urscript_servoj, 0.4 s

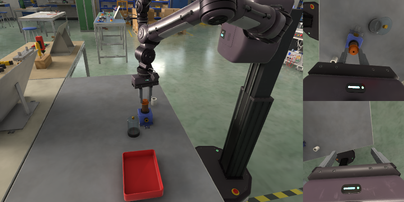R joints -56 143 55 83 -81 27 130, 553 -269 1124, 0 0 -100, 0 -100 0, 110. L joints 109 30 -127 90 -63 16 -99, 531 189 977, 0 0 -100, 92 39 0, 31. Torso joints 805. Camera 523 923 1400, -3 -86 -51, -100 2 2
servoj([-0.9848, 2.4933, 0.9667, 1.4491, -1.4054, 0.4784, 2.2711]) # right
rq_move(0) # right
servoj([1.9009, 0.5264, -2.2243, 1.5666, -1.0910, 0.2812, -1.7293]) # left
rq_move(182) # left
set_torso([0.805])

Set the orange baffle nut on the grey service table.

servoj([1.9001, 0.5326, -2.2232, 1.5706, -1.0890, 0.2812, -1.7270]) # left
rq_move(217) # left
